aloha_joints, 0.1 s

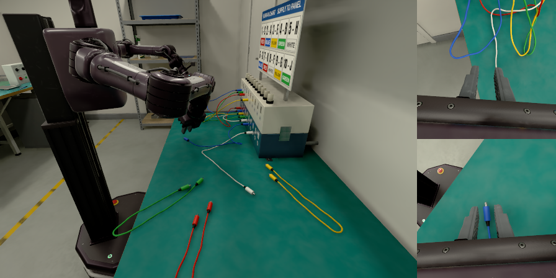R joints 72 55 -87 115 -62 13 40, 371 -76 58, -19 54 -82, 95 32 0, 23. L joints 88 78 -91 116 -52 -1 89, 520 255 139, 45 -35 -82, -62 -79 0, 23. Torso joints 638. Base. Camera 189 -916 449, 29 84 -46, 94 -34 -2
[1.532, 1.365, -1.582, 2.023, -0.915, -0.023, 1.546, 0.21, 1.259, 0.959, -1.514, 2.006, -1.075, 0.230, 0.696, 0.21, 0.638, 0.000, 0.000, 0.000]

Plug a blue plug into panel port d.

[1.532, 1.364, -1.582, 2.022, -0.915, -0.022, 1.545, 0.21, 1.239, 0.943, -1.531, 1.979, -1.064, 0.220, 0.658, 0.21, 0.638, 0.000, 0.000, 0.000]
